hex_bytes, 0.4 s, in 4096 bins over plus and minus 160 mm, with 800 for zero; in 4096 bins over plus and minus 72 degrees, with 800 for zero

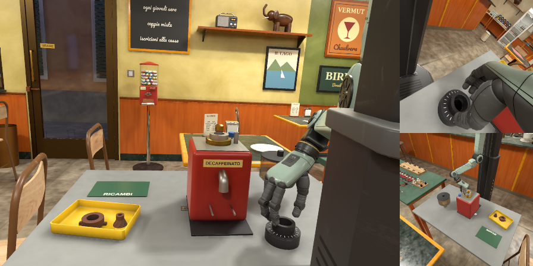R 241 343 641, 0 100 -1, -90 0 -43, 59, tips 19 17 148, 31 95 150, 8 95 150, -14 49 79. Camera 418, 1 21 98, 100 -5 0

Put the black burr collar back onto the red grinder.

7FD7FE9148047FD807AE080089280080277D8008007877FF800800800
